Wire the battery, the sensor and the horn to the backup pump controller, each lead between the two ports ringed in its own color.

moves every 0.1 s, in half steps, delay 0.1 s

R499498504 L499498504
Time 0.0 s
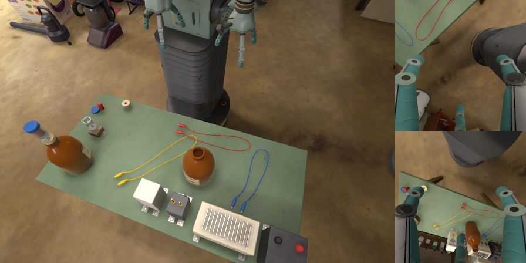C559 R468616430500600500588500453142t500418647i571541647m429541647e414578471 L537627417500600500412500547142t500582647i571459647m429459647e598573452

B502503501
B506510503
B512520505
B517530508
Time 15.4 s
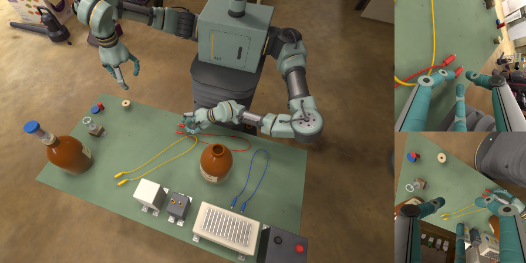C559 R432633388500600500594500465065t500459647i535520646m465521647e404596449 L484700380427565520437424518024t500520646i517490647m483490647e586640337

hold
hold
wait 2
R504496499 L504496503
R506496499 L505494505
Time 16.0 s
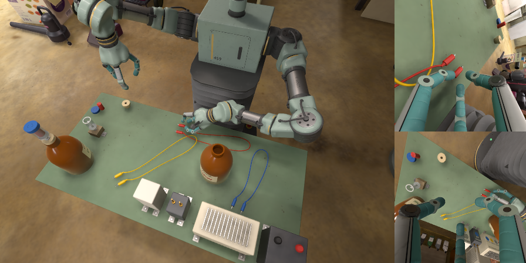C559 R432633388500600500594500465065t500459647i535520646m465521647e404596449 L484700380427566520437425518024t500520646i517490647m483490647e586639337

hold
hold
L502498500
Le502506500
hold
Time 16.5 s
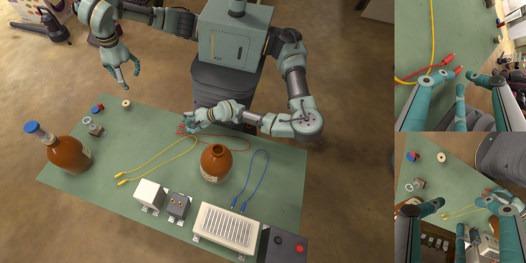C559 R433633388500600500594500465065t500459647i535520646m465521647e404596449 L484700381427566520437425518024t500520646i517490647m483490647e586639337

hold
L489506504500498500500
L476516509500496500500
L472528510
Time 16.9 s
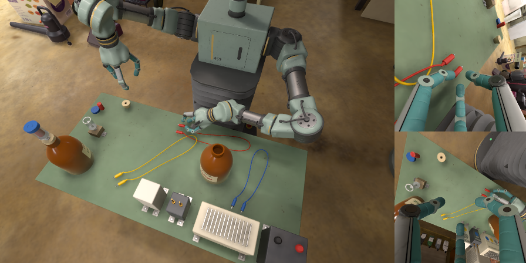C559 R433633388500600500594500465065t500459647i535520646m465521647e404596449 L484700380427566520437425518024t500520646i517490647m483490647e586640337

L479530507500498500500
L489526504
L498518502t500496500i496502500m504502500
L502510500i496503500
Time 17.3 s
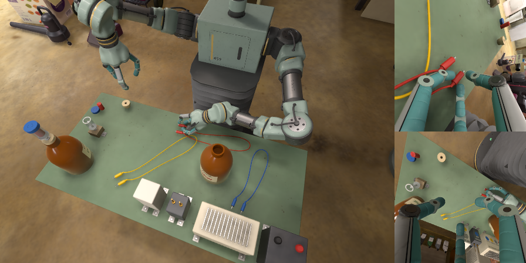C559 R432633388500600500594500465065t500459647i535520646m465521647e404596449 L479706382427566519436425517023t500520646i517490646m483491647e581647338

L504508501t500496500i496502500m504502500
L504506501t500496500i496501500m505501500
Lt500496500i500498500m500498500
L502504500t500496500i500497500
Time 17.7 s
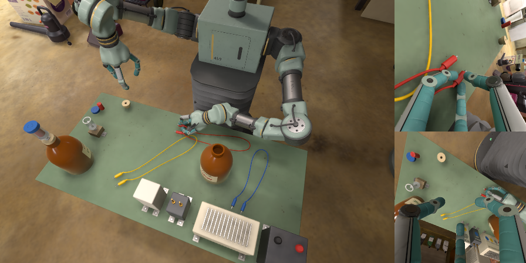C559 R433633388500600500594500465065t500459647i535520646m465521647e404596449 L480707382427566519437425517014t500515646i514495646m486495646e581648338

Lt500496500
Lt500496500
L504500501t500499499i497498500m503498500
L502492502t500498498i496499499m504499499
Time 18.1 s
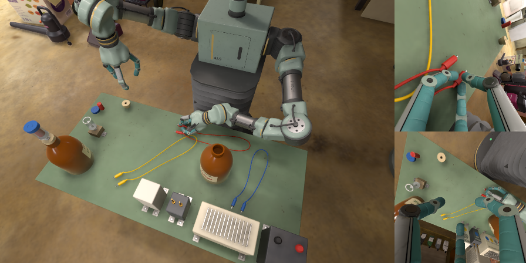C559 R432633388500600500594500465065t500459647i535520646m465521647e404596449 L479707382427566519437424517011t500511647i514495646m486495646e581648338

L502480502i495500499m506500499
L502464502t500497499m505500499
L502454502
L502464502t500499500
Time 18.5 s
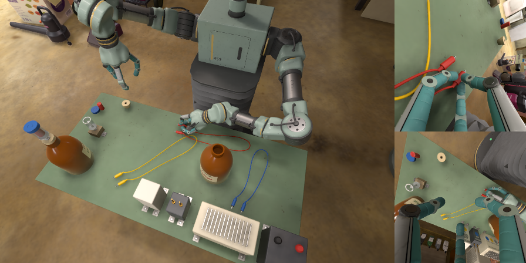C559 R432633388500600500594500465065t500459647i535520646m465521647e404596449 L479704382427566519436425517009t500510645i513494646m487494646e581645338

hold
hold
hold
L529490494500498502500
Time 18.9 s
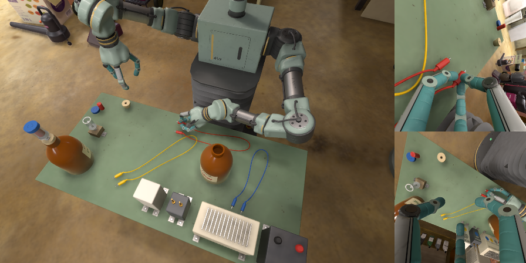C559 R432633388500600500594500465065t500459647i535520646m465521647e404596449 L479700382427566519436425517009t500509645i513494646m487494646e581641338

L556484488497498504500
L586476481495496503500e597496501
L600476479495494503500e614492505
L607476476495492503500
